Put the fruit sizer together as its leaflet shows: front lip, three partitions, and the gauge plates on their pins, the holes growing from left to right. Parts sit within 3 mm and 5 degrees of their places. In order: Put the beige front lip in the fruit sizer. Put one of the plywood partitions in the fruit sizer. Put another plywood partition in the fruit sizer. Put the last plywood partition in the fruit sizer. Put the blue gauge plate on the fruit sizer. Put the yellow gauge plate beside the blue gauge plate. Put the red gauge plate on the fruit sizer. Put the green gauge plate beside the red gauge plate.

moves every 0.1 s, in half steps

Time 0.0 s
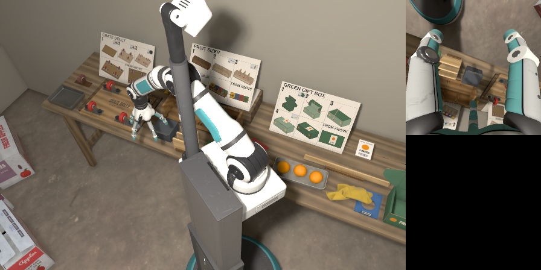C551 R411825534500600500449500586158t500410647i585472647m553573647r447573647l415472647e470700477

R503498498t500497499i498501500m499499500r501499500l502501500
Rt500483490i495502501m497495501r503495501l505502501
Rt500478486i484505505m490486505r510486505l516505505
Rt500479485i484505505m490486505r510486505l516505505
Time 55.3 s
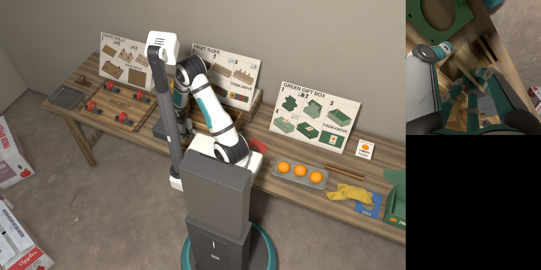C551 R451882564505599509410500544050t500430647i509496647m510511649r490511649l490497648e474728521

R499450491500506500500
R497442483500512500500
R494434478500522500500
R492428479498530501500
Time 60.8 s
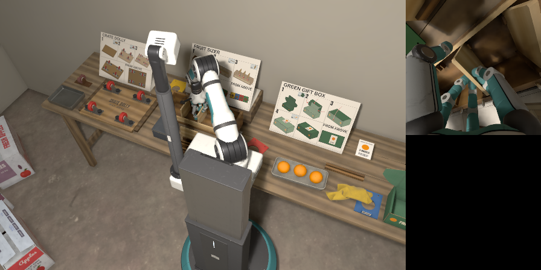C551 R472882611510600498546498589050t500430647i509496647m510510649r490511649l490497648e487747544

hold
Ri507498501m504506501r496506501l494498501
Rl493498501
Rm504506500r496506500
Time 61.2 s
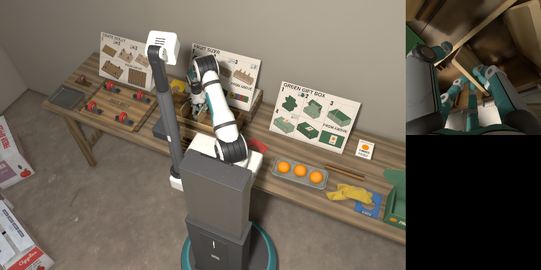C551 R472883610510600498546498589056t500430647i513495647m512514650r487515650l486495648e487747544

Ri507497500m504506500r496506500l493497500
Ri507498500m504506500r497506500l493498500
Ri507498500m503506500r497507500
Ri504499500m503507500r497507500l498499499
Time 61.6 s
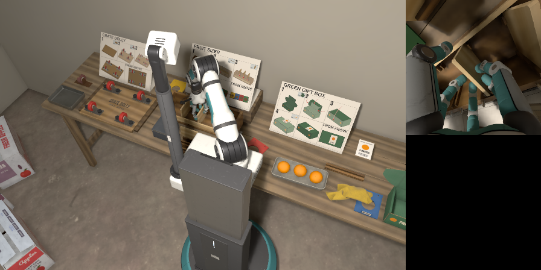C551 R472883610510600498546498589066t500430647i520493647m516521649r484521649l479493648e487747544

Rm503506499r497506499
Rm504506499r496506499
Rr498503498l500500499
Rm501502498r499501498
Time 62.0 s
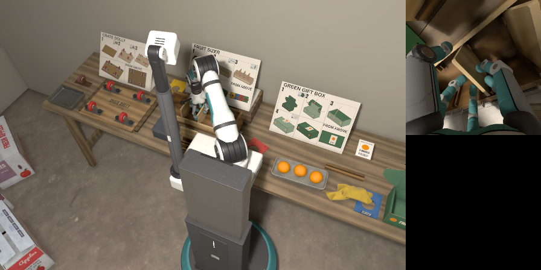C551 R472883610510600498546498589074t500430647i521493647m520527648r481526647l480493647e487747544

hold
R502496499l499500500
R502480499
R501462497
R498450492501496502500
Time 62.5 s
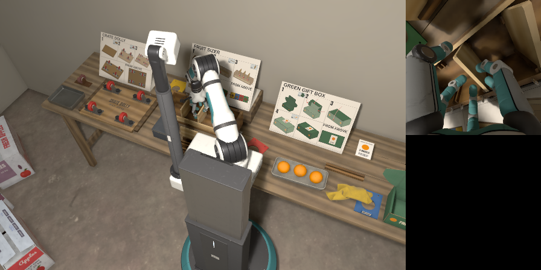C551 R472879611510600498546498589074t500430647i521493647m519527647r481526647l479493647e488744542

R493446485500490500500
R485456476500480500500
R479472466499470503500
R478484464499464503500
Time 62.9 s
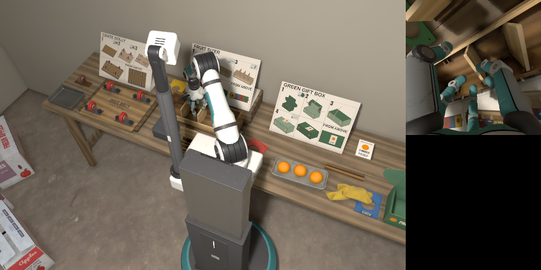C551 R469870606509600499533498595074t500430647i521493647m519527647r481526647l479493647e488737537

R480492463500464500500
R483496464501464502500
R485498464499464503500
R485498467499464503500
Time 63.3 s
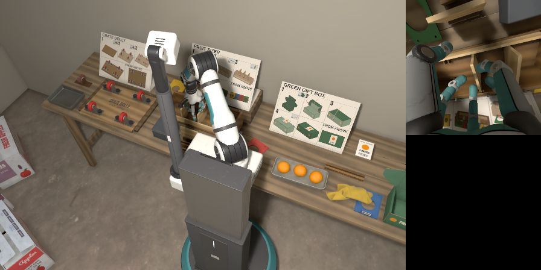C551 R465869599507600502505498600074t500430647i521493647m519527647r481526647l479493647e486732532

R486500466498464501500
R489500467498464501500
R489500470499464503500
R489500470499464503500
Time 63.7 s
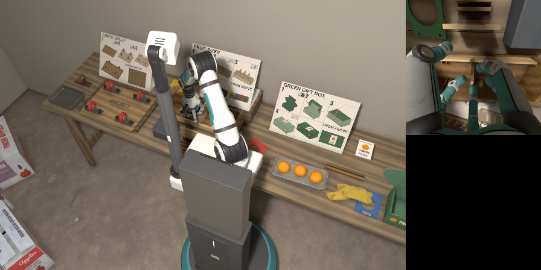C551 R462870592506600503478499598074t500430647i521493647m519527647r481526647l479493647e485730529

R490500468498464501500
R493500469498464501500
R493500469498464501500
R494500471499464503500
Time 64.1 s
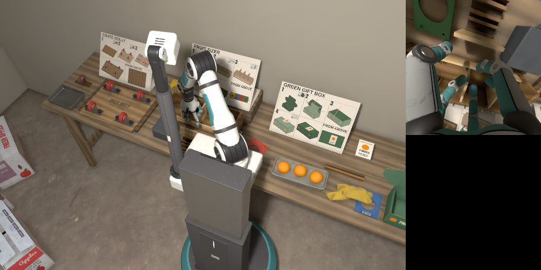C551 R461870587504600503455499589074t500430647i521493647m519527647r481526647l479493647e484728526

R492500472499464503500
R494500471498464501500
R495498473498464501500
R495498473498464501500
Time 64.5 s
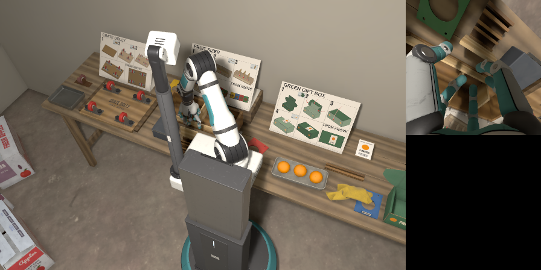C551 R459871580502600503430499571074t500430647i521493647m519527647r481526647l479493647e484726524

R493498474498464501500
R491500473498464501500
R492500475498466501500
R494500478498474501500
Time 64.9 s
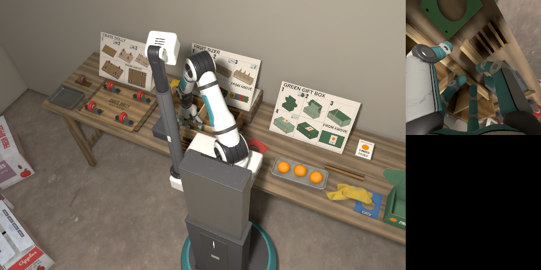C551 R457871575501600502413500550074t500430647i521493647m519527647r481526647l479493647e483724522

R496498486500482500500
R498498492
R500498496500498500500
hold
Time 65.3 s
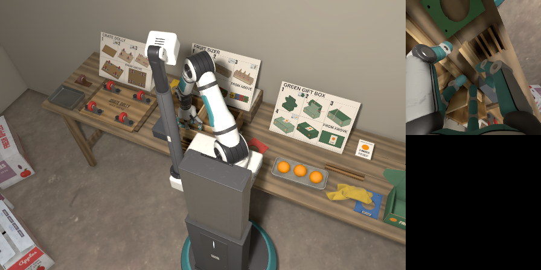C551 R456871573501600502410500543074t500430647i521493647m519527647r481526647l479493647e483724521

hold
R502514499498502501500
R502530499
R502542499498502501500
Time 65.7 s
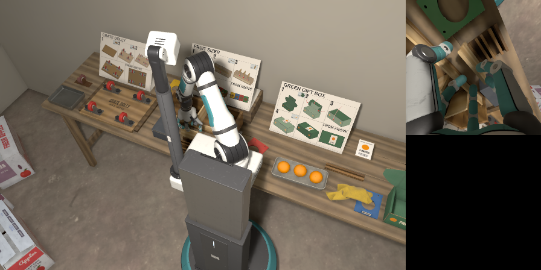C551 R456875574500600501410500543074t500430647i521493647m519527647r481526647l479493647e482726524

R500544500498502501500
R501538497
R501528497
hold
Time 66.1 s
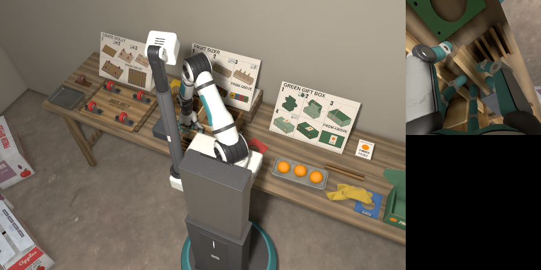C551 R456883574500600499410500544074t500430647i521493647m519527647r481526647l479493647e480732529

R501502497
hold
hold
Ri493503500m495494501r504494501l507502500
Rm496494501
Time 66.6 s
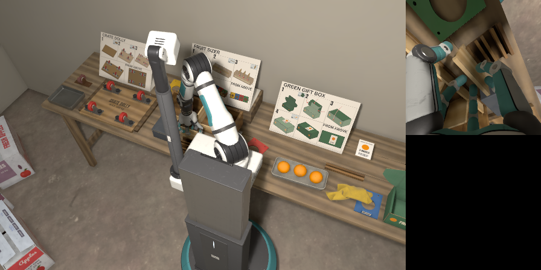C551 R456883574500600500410500544071t500430647i519493648m518525647r482524647l481494647e479732529

Rm496494501r504494501l507502500
Ri493503499m496494501r505494501l507502500
Ri492503498m496494501r505494501l507503499
Ri491503497m496494500r505494500l509503497
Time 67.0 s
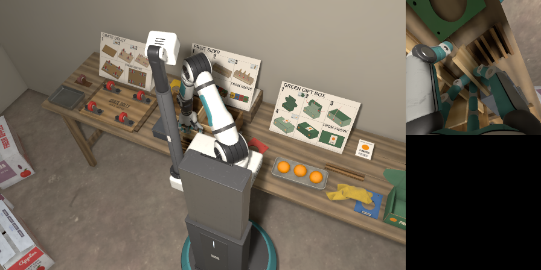C551 R456883574500600500410500544060t500430647i511497647m513518649r487518649l489496647e479732529

Ri492502497m495494500r505494499l508503497
Ri489503495m495493498r506492498l511503495
Ri489502495m494492498r506492498
Ri487502494m493492497
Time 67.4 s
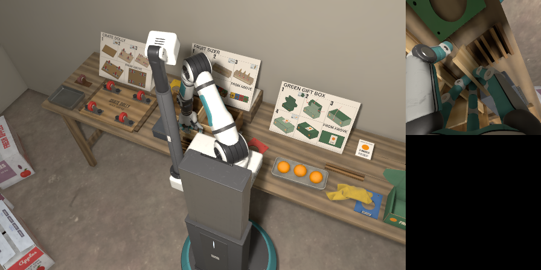C551 R456883574500600500410500544052t500430647i510498647m511513649r490512649l490497647e479732529

Ri485502492m492493497r508492496
Ri485502491
R503496498i485502491m494495497l511503494
R503482498
R502464499
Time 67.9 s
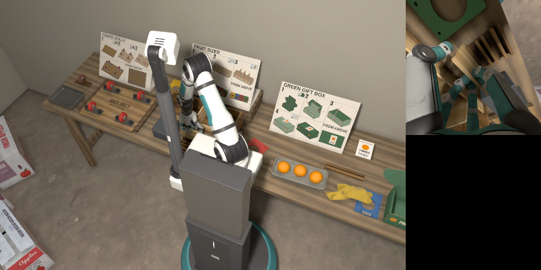C551 R456882574500600500410500544050t500430647i508496647m509510649r489510649l490496648e480731528

R505450497500506500500
R511444495500512500500
R521442496500522500500
R528442500500530500500
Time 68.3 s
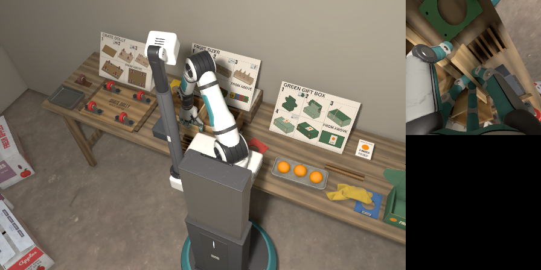C551 R458871574500600500415500552049t500430647i508496647m510510649r490510649l489496648e484724522

R532448502500534500500
R528454504500536500500
R529460506499536498500
R529464506499536498500
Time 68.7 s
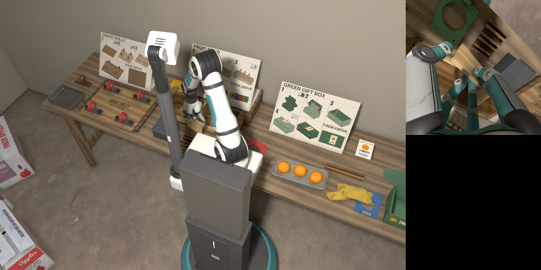C551 R465861575500600500432500573049t500430647i508496647m510510649r490510649l489496648e490718516

R530468507500536500500
R530472507500534500500
R530474510500534500500
R528476511500536500500
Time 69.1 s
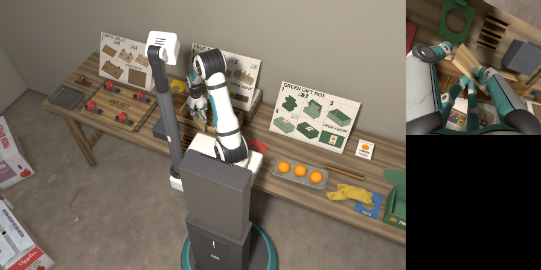C551 R471855577500600500453500588049t500430647i508496647m510510649r490510649l489496648e494716513

R530478510500536500500
R531480512500534500500
R532482514502534499500
R531484516502534499500
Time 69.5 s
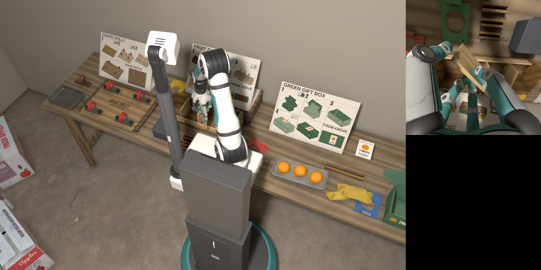C551 R477851580500600500478500598049t500430647i508496647m510510649r490510649l489496648e497714512

R531486516500536500500
R532488518500536500500
R532492518499534498500
R533494520499534498500
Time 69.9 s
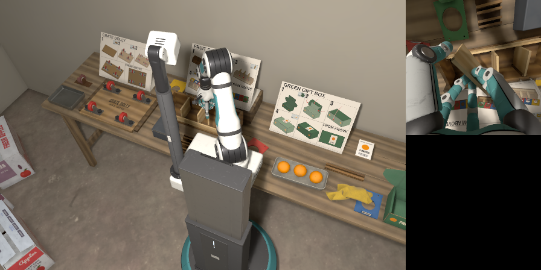C551 R484849585500600499505500600049t500430647i508496647m510510649r490510649l489496648e500715514

R535498523502536499500
R536502525502536499500
R537508529500534500500
R539514533500532500500
